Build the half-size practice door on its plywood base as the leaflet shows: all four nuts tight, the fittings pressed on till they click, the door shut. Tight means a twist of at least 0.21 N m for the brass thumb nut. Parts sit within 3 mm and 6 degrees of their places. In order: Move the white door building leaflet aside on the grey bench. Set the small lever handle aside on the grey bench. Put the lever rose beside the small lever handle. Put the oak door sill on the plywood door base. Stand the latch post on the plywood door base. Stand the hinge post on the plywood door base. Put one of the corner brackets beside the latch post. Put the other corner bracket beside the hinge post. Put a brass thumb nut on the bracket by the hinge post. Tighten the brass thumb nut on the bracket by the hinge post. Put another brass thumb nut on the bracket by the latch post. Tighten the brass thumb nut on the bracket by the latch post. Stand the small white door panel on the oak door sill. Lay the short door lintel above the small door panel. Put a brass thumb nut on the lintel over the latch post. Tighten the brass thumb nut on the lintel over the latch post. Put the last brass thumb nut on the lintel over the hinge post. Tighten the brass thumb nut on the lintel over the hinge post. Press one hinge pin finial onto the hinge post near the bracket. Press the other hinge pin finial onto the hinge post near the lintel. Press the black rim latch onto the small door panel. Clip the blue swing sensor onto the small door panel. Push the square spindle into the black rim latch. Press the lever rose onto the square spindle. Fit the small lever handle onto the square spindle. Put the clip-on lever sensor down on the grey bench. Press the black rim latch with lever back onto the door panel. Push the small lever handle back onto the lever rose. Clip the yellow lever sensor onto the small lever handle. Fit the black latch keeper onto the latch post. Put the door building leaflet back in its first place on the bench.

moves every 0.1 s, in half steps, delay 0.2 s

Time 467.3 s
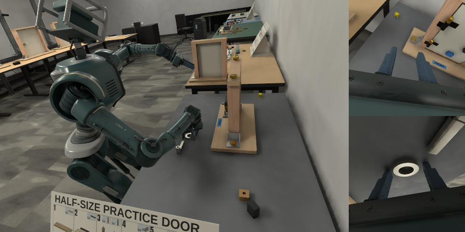C529 R498657481488587549403500476056e462609392 L517588558582557498498500400039e413557606

R500500500500500500490
R500500500500500500490
R500500500500500500490
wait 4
R500486500 L500484500
R500472500 L500464500
R502452499 L500442500
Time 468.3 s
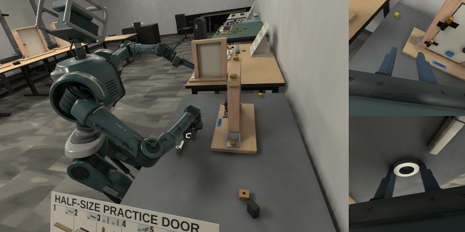C529 R498657481488587549403500476047e462609392 L517588558582557498498500400039e413557606

R503438501 L500426500
R501424502 L500410500
R500418500e522464494 L500400500
R500424500 L502394499
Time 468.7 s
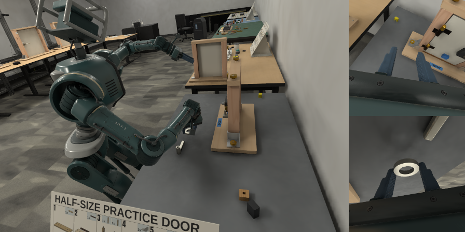C529 R498647481488587549403500476047e464606391 L517577558582557498498500400039e414554605

R500436500 L502396499
R500452500 L500408500e516464488
R500466500 L500422500e513468490
R500484500 L500442500e511476491
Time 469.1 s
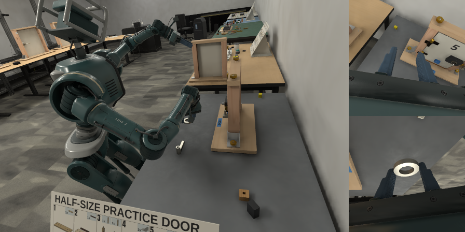C529 R498631481488587549403500476047e468600390 L517554558582557498498500400039e417548604

L502462499e508482493
L501480502
hold
hold
